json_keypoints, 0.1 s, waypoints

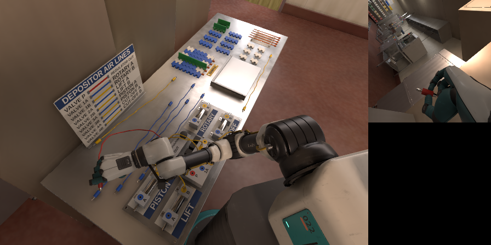R 501 -300 1033, 73 -7 -68, 67 30 68, 2, tips 18 34 106, 19 57 108, 7 45 62, -10 43 56, -22 42 51. Base. Camera 338 -23 1688, -20 -55 -81, -96 25 7
{"arm": {"points": [413.3, -292.1, 1114.3, 493.5, -303.6, 1025.1, 508.1, -297.0, 1040.0], "thumb": [18.2, 34.0, 106.1], "index": [19.3, 57.1, 108.0], "middle": [6.6, 44.7, 62.4], "ring": [-10.1, 43.4, 55.7], "little": [-21.8, 41.8, 50.9]}, "base": [0.0, 0.0, 0.000]}

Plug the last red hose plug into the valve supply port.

{"arm": {"points": [413.6, -292.3, 1114.6, 494.0, -303.4, 1025.6, 507.4, -297.6, 1039.2], "thumb": [18.2, 38.0, 104.0], "index": [18.7, 53.0, 105.8], "middle": [6.6, 44.8, 63.2], "ring": [-10.2, 43.7, 55.5], "little": [-21.4, 41.8, 50.9]}, "base": [0.0, 0.0, 0.001]}
